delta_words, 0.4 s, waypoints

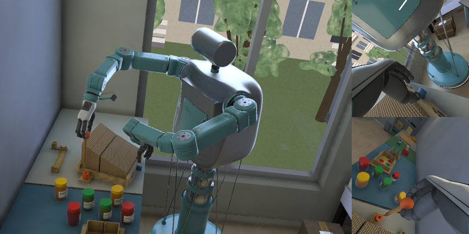R -254 901 1463, 0 100 0, -31 0 -95, 31, tips 15 22 124, 21 67 126, 4 68 125. L -1 1058 1559, -8 100 2, -62 -4 -79, 37, tips 15 -20 125, 21 -73 126, 4 -73 125. Base. Camera 1941, 7 46 88, 99 -14 0

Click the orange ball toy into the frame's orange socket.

R right 1 down 3 away 1 tipaway 0 close 14t501509498i499494498m500499500 L down 1 ccw 1t500500500i501500500m500499500 B500500500
